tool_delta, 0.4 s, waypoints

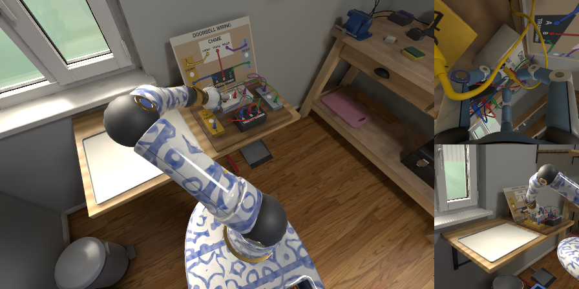R 25 609 645, 53 61 59, 36 -79 49, 31, tips 0 -18 132, 23 13 133, -23 13 133. Base. Camera 1539, 0 84 55, 100 0 0

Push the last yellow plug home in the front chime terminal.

R500507514576503501490t500501498i491495497m509495497 B500500500
